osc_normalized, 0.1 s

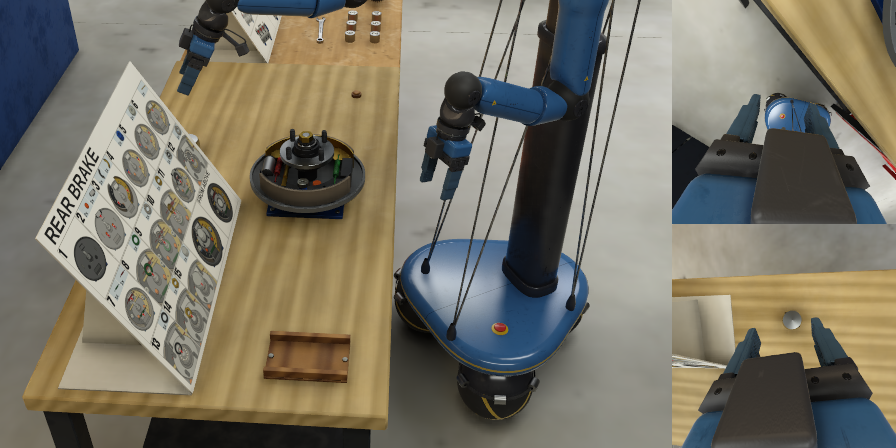R 799 -225 1068, 43 -16 -89, -36 -93 0, 74. L 402 244 949, 21 2 -98, 9 -100 0, 65. Base. Camera 1225 1487 2038, -33 -70 -63, -90 43 -1

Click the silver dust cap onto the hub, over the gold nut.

[0.025, -0.037, -0.030, -0.015, -0.009, 0.046, -0.58, 0.000, 0.000, 0.000, 0.000, 0.000, 0.000, -0.38, 0.000, 0.000, 0.000]
